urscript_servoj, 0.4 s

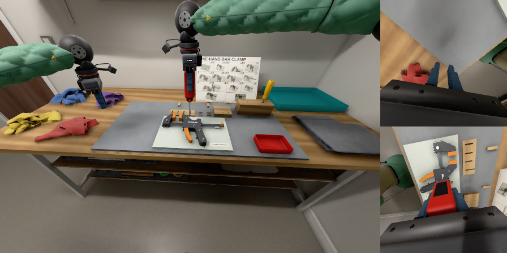R joints 120 26 -100 106 -63 87 -17, 660 39 236, 0 -1 -100, 100 7 0, 42. L joints 114 73 -99 119 -78 99 -13, 624 420 155, 0 0 -100, -87 -50 0, 21. Torso joints 485. Base. Head 3 38. Camera 147 9 435, 78 4 -63, 5 -100 0
servoj([2.0986, 0.4465, -1.7385, 1.8521, -1.1052, 1.5208, -0.2928]) # right
rq_move(158) # right
servoj([1.9836, 1.2742, -1.7234, 2.0810, -1.3584, 1.7195, -0.2338]) # left
rq_move(207) # left
set_torso([0.485])
set_base([0.000, 0.000, 0.0000])
set_head([0.0549, 0.6719])

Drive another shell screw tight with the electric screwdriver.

servoj([2.1188, 0.4997, -1.7519, 1.9551, -1.1018, 1.4936, -0.1938]) # right
rq_move(180) # right
servoj([1.9821, 1.2745, -1.7242, 2.0788, -1.3593, 1.7183, -0.2364]) # left
set_base([0.000, 0.000, 0.0001])
